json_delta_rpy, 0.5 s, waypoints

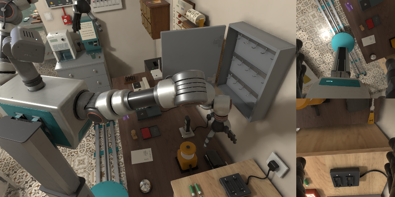R 246 -770 1058, -18 -10 -98, 50 -87 0, 126, tips 0 -75 145, 23 74 147, 0 74 146, -23 74 147. L 480 -10 1543, 0 0 -100, 0 -100 0, 126, tips 0 76 145, 23 -74 147, 0 -74 147, -23 -74 147. Base. Camera -379 -638 1861, 71 27 -65, 28 -96 -8

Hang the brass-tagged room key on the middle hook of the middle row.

{"right": {"position": {"x": 2.5, "y": 0.8, "z": -0.1}, "rotation": {"roll": -0.1, "pitch": 0.0, "yaw": 0.0}, "thumb": {"thumb_x": 0.0, "thumb_y": -0.2, "thumb_z": -0.1}, "index": {"index_x": 0.0, "index_y": 0.8, "index_z": -0.1}, "middle": {"middle_x": 0.0, "middle_y": 0.3, "middle_z": -0.1}, "ring": {"ring_x": 0.0, "ring_y": 0.3, "ring_z": -0.1}}, "left": {"position": {"x": 3.8, "y": 1.1, "z": -1.4}, "rotation": {"roll": 0.0, "pitch": 0.2, "yaw": -0.1}}, "base": {"forward": 1.4, "left": 0.9, "turn_left": 0.0}}
